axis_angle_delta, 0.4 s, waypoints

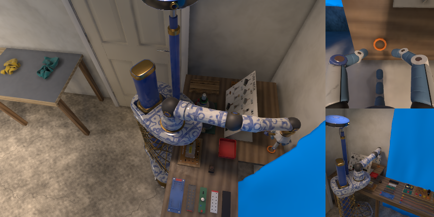R 581 398 120, 4 4 -100, -13 99 3, 60, tips 0 -38 147, 33 19 146, -33 19 146. Base. Camera 542 -393 1366, -44 31 -84, 67 74 -8

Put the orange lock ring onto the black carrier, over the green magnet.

position: 0.5 0.6 -10.5; rotation: 0.32 -0.82 0.48 1.2; gripper: 6.0; thumb: 0.0 0.1 -0.1; index: 0.0 0.0 0.0; middle: 0.0 0.1 0.0
base: 0.0 0.0 0.0
